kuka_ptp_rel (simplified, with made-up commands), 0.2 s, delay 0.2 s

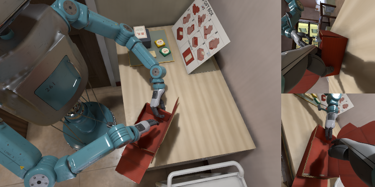R joints 60 19 -63 85 53 -63 -10, 529 -14 912, 9 -9 -99, 45 89 -3, 36, tips 23 84 87, 25 131 109, 5 138 113. L joints 43 36 -50 77 98 -39 -110, 578 146 866, 65 -21 -73, 17 98 -13, 14, tips 15 -35 124, 21 -66 125, 4 -63 125. Torso joints 346. Base. Camera 596 -182 1704, -19 41 -89, 91 42 1

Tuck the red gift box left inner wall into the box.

R: PTP_REL {A1 -1.45, A2 -1.29, A3 -0.44, A4 -4.20, A5 0.86, A6 3.76, A7 -4.12}
R: GRIP(48.2)
R: SET_thumb({thumb_x -0.2, thumb_y -1.1, thumb_z 1.6})
R: SET_index({index_x 0.6, index_y 4.6, index_z -5.3})
R: SET_middle({middle_x 0.0, middle_y 2.3, middle_z -1.6})
L: PTP_REL {A1 -0.02, A2 0.01, A3 0.02, A4 -0.01, A5 0.04, A6 -0.01, A7 -0.05}
L: GRIP(0.0)
